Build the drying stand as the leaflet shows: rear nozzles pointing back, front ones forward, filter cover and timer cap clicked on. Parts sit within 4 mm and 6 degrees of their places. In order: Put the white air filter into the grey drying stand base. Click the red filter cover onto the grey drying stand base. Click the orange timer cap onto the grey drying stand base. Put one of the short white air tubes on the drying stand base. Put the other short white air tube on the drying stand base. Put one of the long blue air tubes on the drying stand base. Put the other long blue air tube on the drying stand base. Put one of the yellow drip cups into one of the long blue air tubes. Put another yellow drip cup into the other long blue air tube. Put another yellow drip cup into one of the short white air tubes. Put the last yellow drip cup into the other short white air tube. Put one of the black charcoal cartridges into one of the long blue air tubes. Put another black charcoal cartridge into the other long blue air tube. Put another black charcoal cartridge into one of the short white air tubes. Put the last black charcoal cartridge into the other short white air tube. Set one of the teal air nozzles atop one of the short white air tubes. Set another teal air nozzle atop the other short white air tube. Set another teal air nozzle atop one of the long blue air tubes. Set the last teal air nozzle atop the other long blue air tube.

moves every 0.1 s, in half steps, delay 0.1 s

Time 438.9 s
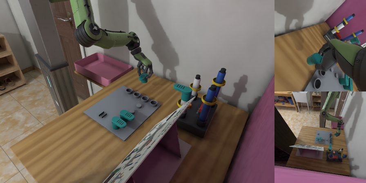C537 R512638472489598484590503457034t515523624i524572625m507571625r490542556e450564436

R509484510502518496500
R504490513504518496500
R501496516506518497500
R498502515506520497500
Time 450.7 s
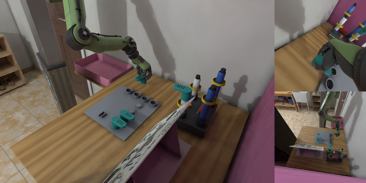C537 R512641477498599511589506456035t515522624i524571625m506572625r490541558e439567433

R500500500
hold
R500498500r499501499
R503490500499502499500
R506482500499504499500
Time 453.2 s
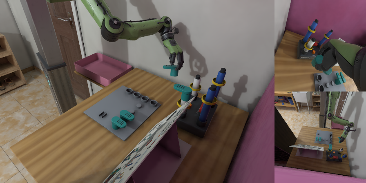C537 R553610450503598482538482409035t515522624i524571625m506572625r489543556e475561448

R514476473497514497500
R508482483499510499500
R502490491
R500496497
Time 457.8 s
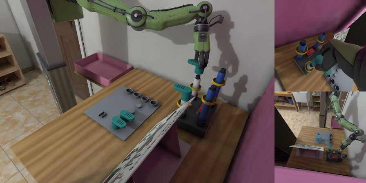C537 R577595430509599509483510402035t515521624i523571625m507572625r489543556e503554460

R500508500
R500502500
hold
hold
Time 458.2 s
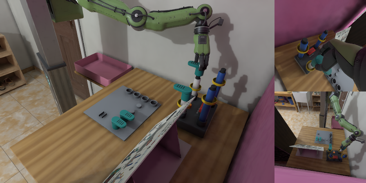C537 R578597431510599509483511402035t515521624i523571625m507572625r489543556e503555461

R500506500501498501500
R501514501
R501522501
R500524500
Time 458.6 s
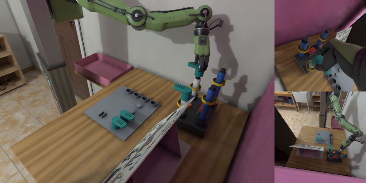C537 R578599431509599510484512402035t515521624i523571625m507572625r489543556e503554461

R500522500
R499518501
R499514501
R499510501
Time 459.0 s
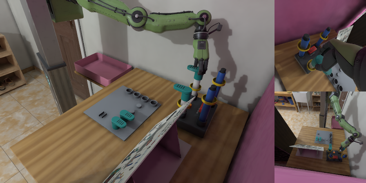C537 R578604431509599510484511402035t515521624i523571625m507572625r489543556e503555462

R500506500
Rt502520495i499491498
R500500500
hold
Rt502518496i499492499m499491497
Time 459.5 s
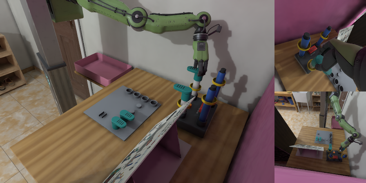C537 R578605431509599510484512402035t515521624i523571625m507572625r489543556e503556462

R500504500t502514497i499494499m499492498
R500508500t502512498i499495499m500494498
R500512500t501510498i500496499
R501514499501500499500t500509498m500495498
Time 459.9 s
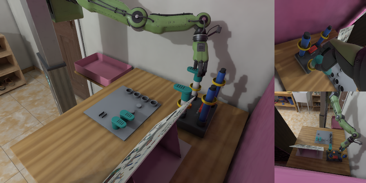C537 R578606431509599510484512402036t516521624i523571625m506572625r489543556e503556463

R501512499t500508499m500495499
R500510500t500507499i499497500
R499508501m500496499r500500501
R499506501t500505499i499498500m500497499
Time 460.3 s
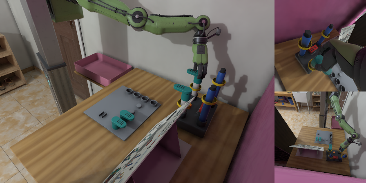C537 R578609431510599511484512402037t515520624i524571625m506572625r489543556e504556463

R500504500t500502500i500499500m500499500r501500500
Rt500499500i500501500m500501500r500500499
Rt500498500i501502500m500502500
Rt500497500i500504500m500504500
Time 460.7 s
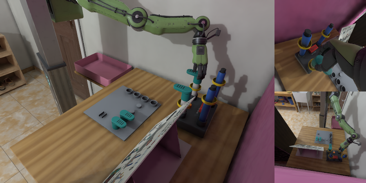C537 R578609430510599511484512402039t515519624i524572626m506573625r490543556e504556463

Rt500496500i500505500m500505500
Rt500496500i500506500m500505500r500498505
Rr500499505
Rm500502500r501499505
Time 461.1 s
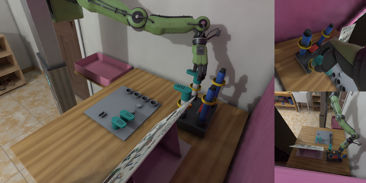C537 R578610430510599511484512402048t515515624i524578626m506578625r489541558e504556463

Rr501499506
R500496500
R500486500r500499504
R499474501
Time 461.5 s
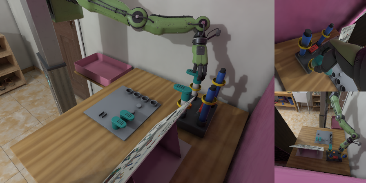C537 R578609430510599511484512402051t515514624i524579625m506580625r490540565e504556463

R499462501
R500454500
R500458500
R499470501
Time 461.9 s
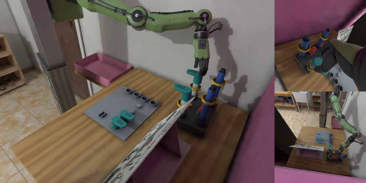C537 R578601430510599511484512402051t515514624i524579625m506580625r490540566e504555462

R499484501
hold
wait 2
R499498501
R499494501500498500500t500496500i500504500m500504500
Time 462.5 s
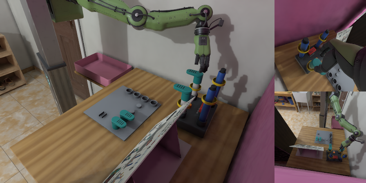C537 R578598431510599511484512402051t515514624i524579625m506580625r490540566e504554461

R499492501t500488500i500513500m500512500
R500490500500496500500t500480500i500520500m500520500
R500488503499496501500t500479499i499520499m500521500
R502486504497494500500
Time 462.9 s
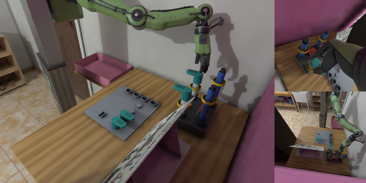C537 R578597431509599511485512402066t515507625i524587626m506587626r490540566e504554461

R502488504497494500500i500506499
R502488504497494500500
R503486506497492500500m500501500
R505486507497492500500
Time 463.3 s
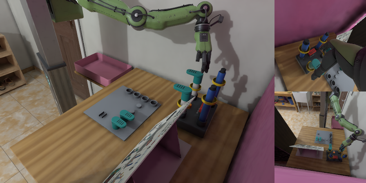C537 R579595431509599509490510401096t515489623i524605625m506605625r490540566e503554461

R503486508497492500500
R503486508497492500500
R503486508499494499500
R503486508499494499500
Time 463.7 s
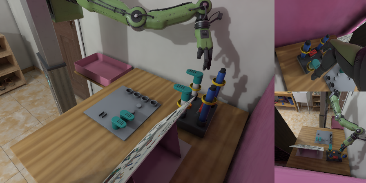C537 R579592433508599508496508400096t515489623i524605625m506605626r490540566e503555460

R503486508497494497500
R505486510497492497500
R503488508499494499500
R502490507500496500500
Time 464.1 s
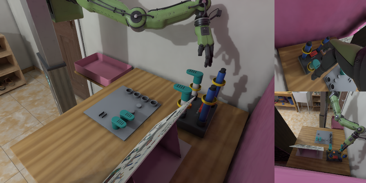C537 R580589434509599506500506400096t515489623i524605625m506605626r490540566e502555460

R500492506500498500500
R502494504499498499500
hold
hold
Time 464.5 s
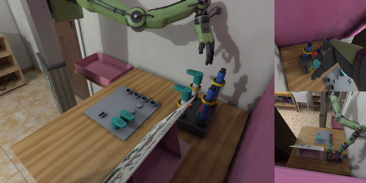C537 R581587436510599506503506400096t515489623i524605625m506605626r490540566e502555460

hold
B500500497
B500500486
B500500470
R498500496 B500500453
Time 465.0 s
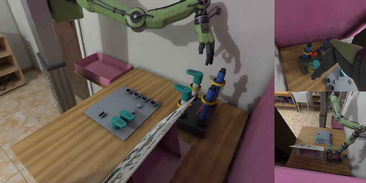C537 R580587434510599506502506400096t515489623i524605625m506605626r490540566e502556458

B500500441
B500500431
R500498497 B500500426
R498498499 B500500424
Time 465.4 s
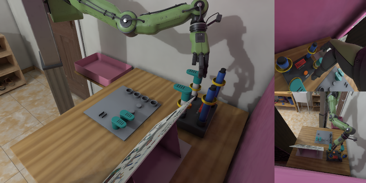C537 R565587404511599504486506401096t515489623i524605625m506605626r490540566e492556441

B500500427
B500500432
B500500442
B500500455
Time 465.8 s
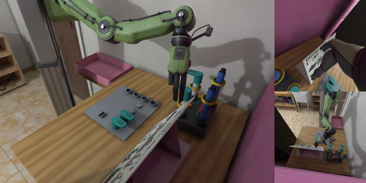C537 R538587369511599502465506406096t515489623i524605625m506605626r490540566e474555421

R503500505 B500500471
B500500486
R505500505 B497500489
R503498505 B493500477
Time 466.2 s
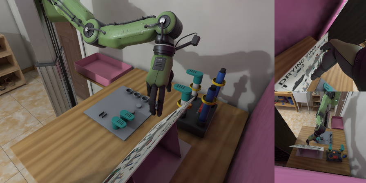C537 R523587355512599501457506410096t515489623i524605625m506605626r490540566e465555413

R496498499 B487500458
B483501442
R489498494 B480501434
B480501432
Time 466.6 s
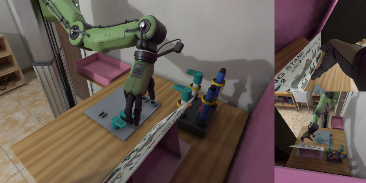C537 R503587342511599499448505415096t515489623i524605625m506605626r490540566e450556405

B481501438
B485501447
B489501463
R504500502 B495500482
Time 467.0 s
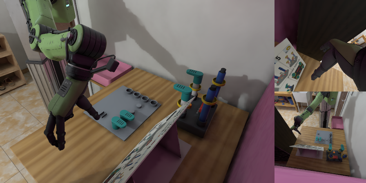C537 R461587323511599498433506426096t515489623i524605625m506605626r490540566e422555395

R506502504
R510502505
R506500504
hold
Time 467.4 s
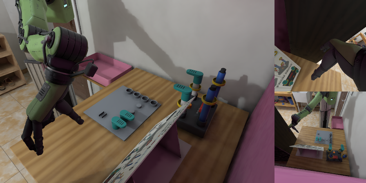C537 R455587321511599497431506428096t515489623i524605625m506605626r490540566e417556394

hold
hold
hold
hold
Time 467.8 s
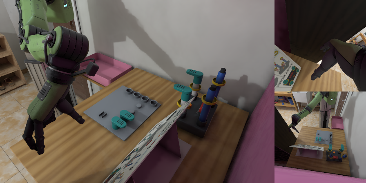C537 R454587321511599497431506428096t515489623i524605625m506605626r490540566e417556394

R500502500
R498514500e500514500
R500530500e500532500
R502546502e500544500
